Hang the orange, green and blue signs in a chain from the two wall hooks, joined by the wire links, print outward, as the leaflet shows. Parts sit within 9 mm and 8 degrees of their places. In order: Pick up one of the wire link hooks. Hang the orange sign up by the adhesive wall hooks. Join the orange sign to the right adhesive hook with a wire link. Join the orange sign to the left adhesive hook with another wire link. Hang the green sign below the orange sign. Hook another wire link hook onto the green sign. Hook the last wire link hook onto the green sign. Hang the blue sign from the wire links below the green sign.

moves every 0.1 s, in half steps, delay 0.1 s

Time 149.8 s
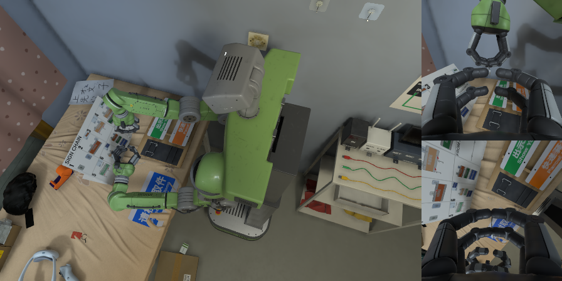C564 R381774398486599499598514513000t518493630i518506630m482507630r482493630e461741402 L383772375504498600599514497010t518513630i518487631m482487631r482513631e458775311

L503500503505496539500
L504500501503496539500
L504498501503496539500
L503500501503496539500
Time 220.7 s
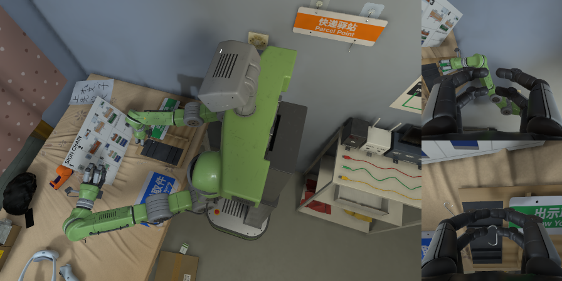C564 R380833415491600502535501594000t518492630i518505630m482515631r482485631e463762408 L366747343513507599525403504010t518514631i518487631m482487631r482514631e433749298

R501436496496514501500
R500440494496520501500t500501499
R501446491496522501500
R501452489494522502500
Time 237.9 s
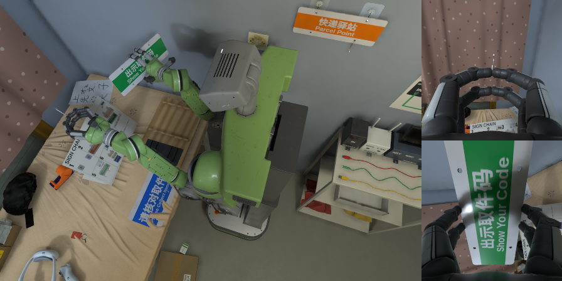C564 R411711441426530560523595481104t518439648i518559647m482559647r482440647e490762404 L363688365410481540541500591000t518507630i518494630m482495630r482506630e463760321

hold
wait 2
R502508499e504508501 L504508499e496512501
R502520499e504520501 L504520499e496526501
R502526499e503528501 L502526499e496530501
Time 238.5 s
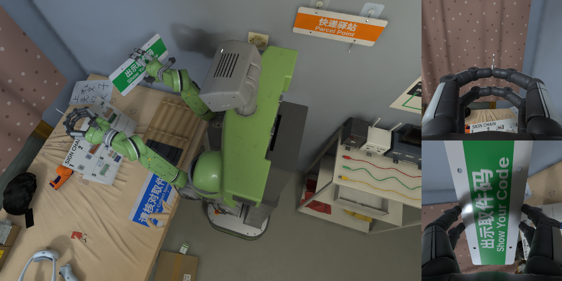C564 R411713441426530560523595481104t518439648i518559647m482559647r482440647e491764404 L363689365410481540541500591000t518507630i518494630m482495630r482506630e463763321

R502520499e498524501 L502520499e498522501
L502508499
hold
hold
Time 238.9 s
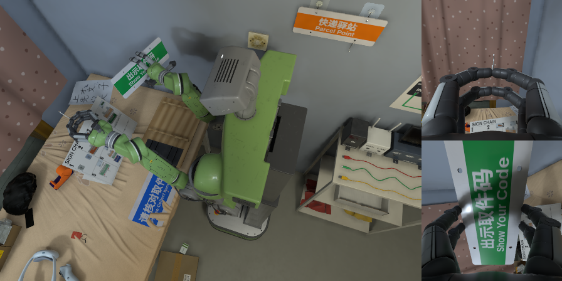C564 R411716441426530560523595481104t518439648i518559647m482559647r482440647e491767404 L363692365410481540541500591000t518507630i518494630m482495630r482506630e463766322

hold
hold
B499501498
B494507492
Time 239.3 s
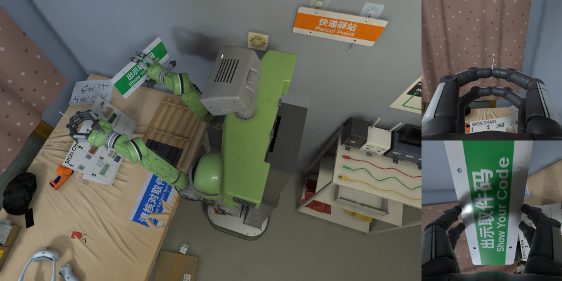C564 R411716441426530560523595481104t518439648i518559647m482559647r482440647e491767404 L363692365410481540541500591000t518507630i518494630m482495630r482506630e463766321

B486517481
B477527469
B470536459
B465543451
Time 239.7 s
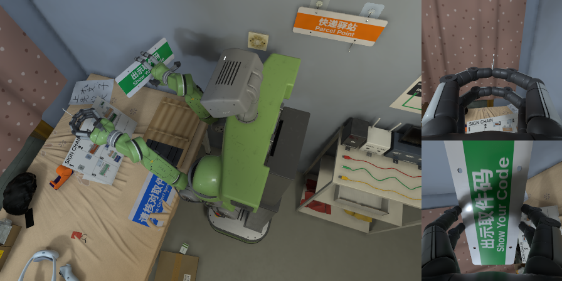C564 R424716439431530566521595479104t518439648i518559647m482559647r482440647e500766394 L370693367414481548548500587000t518507630i518494630m482495630r482506630e465766314

B461548446
B459551443
R496502502500500500500 B460551443
B462549445
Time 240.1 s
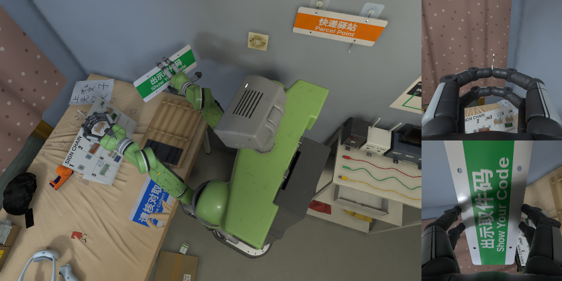C564 R445716428441530575518595476104t518439648i518559647m482559647r482440647e516767371 L382692365422481559560500580000t518507630i518494630m482495630r482506630e468766298

R498500501 B465544450
B470537457
B476529466
B483519477
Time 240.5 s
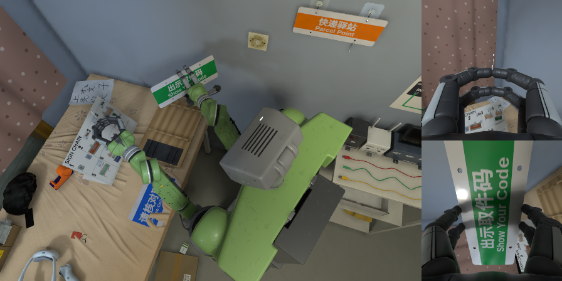C564 R463715416452529583514596475104t518439648i518559647m482559647r482440647e525767353 L391692362431480569571499571000t518507630i518494630m482495630r482506630e468766286

B492509489
B498502494
Rt500521501i500463499r500542499 B499500491
B498500482
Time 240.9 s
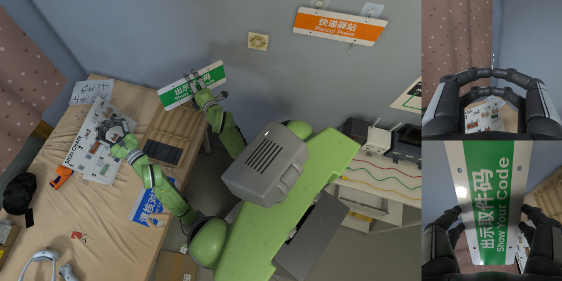C564 R468716414455529585513596474104t518439648i518559647m482559647r482440647e527767350 L394692363433481572573500568000t518507630i518494630m482495630r482506630e469766285

B497500473
B495500464
R506496492 B494501456
B493501448
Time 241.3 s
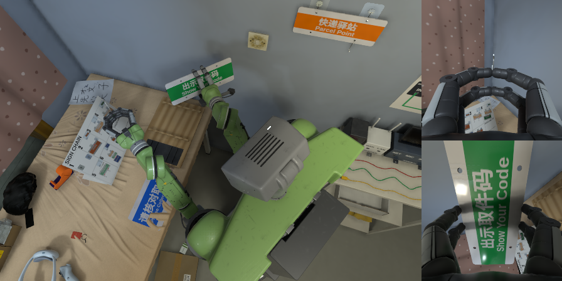C564 R480716419463530588511596473104t518439648i518559647m482559647r482440647e535767349 L402692374440481577579500561000t518507630i518494630m482495630r482506630e470766290

B493501441
B492500435
B491501430
B491501425
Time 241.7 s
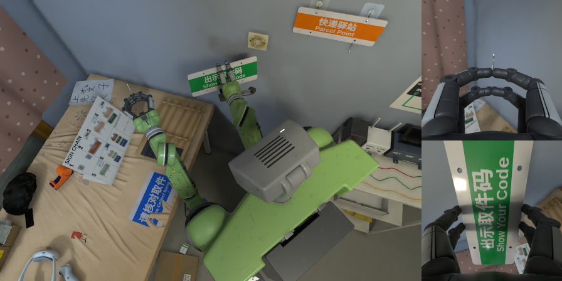C564 R506716424479530593506595471104t518439648i518559647m482559647r482440647e548767345 L421693394454481587589500546000t518507630i518494630m482495630r482506630e473766300

B490501421
B490501418
B489501417
B489501415
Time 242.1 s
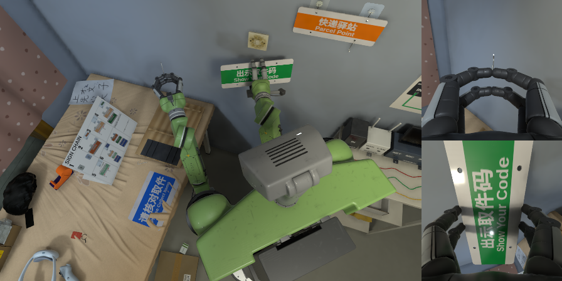C564 R541716424501530596499596470104t518439648i518559647m482559647r482440647e563767337 L451692414476481595597500525000t518507630i518494630m482495630r482506630e480766310

B489501415
B490502416
B490502417
B490501420
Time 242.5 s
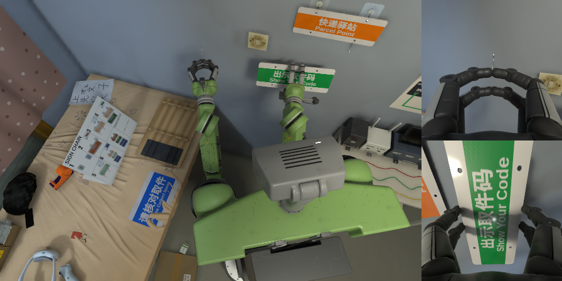C564 R581716413527530591491595472104t518439648i518559647m482559647r482440647e577767325 L492692428503481598600500497000t518507630i518494630m482495630r482506630e490766320

B490501424
B491501428
B492501433
B493500439
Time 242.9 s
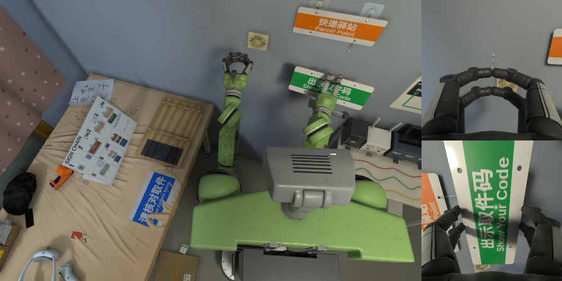C564 R606716399544530585486596474104t518439648i518559647m482559647r482440647e586767312 L521692431521481596598500478000t518507630i518494630m482495630r482506630e499766326

B493500445
B494500453
B495501461
B496501469
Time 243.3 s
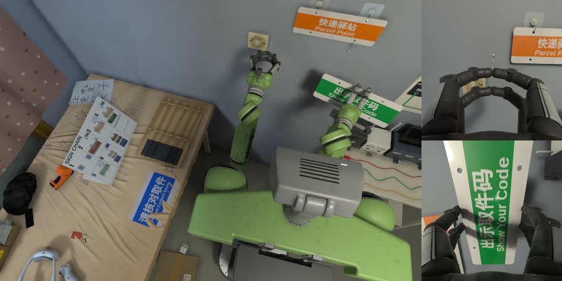C564 R624716385557530577482595476104t518439648i518559647m482559647r482440647e590767303 L545692429536481591593500463000t518507630i518494630m482495630r482506630e507766328

B497500477
B498500486
hold
hold
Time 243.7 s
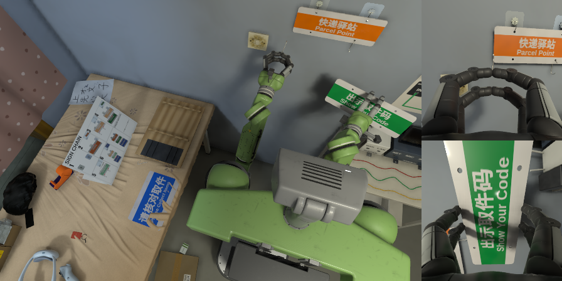C564 R630716378561530573481596478104t518439648i518559647m482559647r482440647e591767299 L554692427541481589591500458000t518507630i518494630m482495630r482506630e509766329

hold
hold
hold
Rt500520501m500461499r500542498
